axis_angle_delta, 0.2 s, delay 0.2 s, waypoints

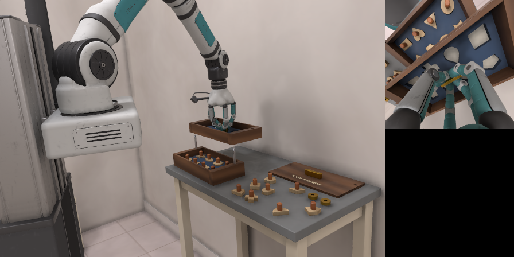R 494 380 151, 4 1 -100, 94 34 4, 4, tips 0 -7 145, 12 -8 139, 5 10 147, -6 10 146, -12 -8 140. Base. Camera 136 -840 463, 19 95 -24, 97 -21 -8

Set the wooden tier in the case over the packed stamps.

position: -7.4 -3.5 0.5; rotation: -0.02 -0.68 -0.74 0.9; gripper: 3.1; thumb: 0.0 2.4 -1.9; index: 0.3 1.6 -0.1; middle: -2.0 -3.4 -3.5; ring: 1.8 -3.2 -3.3; little: -0.3 2.1 -0.3
base: 0.0 0.0 0.0
